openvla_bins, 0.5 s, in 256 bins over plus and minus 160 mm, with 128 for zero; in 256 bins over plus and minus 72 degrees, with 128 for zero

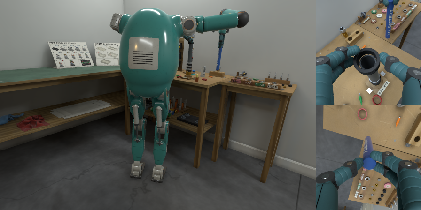R 502 -472 1484, -3 95 32, 35 -29 89, 12, tips 0 -16 144, 12 11 145, -12 15 146. L 276 -528 1531, 80 52 31, 1 50 -87, 35, tips 0 26 145, 12 -22 145, -12 -31 147. Base. Camera 1074, 3 -95 -32

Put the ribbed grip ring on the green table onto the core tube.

128 128 128 128 128 128 0 128 128 128 128 128 128 128 128 128 128 136 131 128 128 128 41 128 128 128 128 128 128 128 128 128 128 128 128
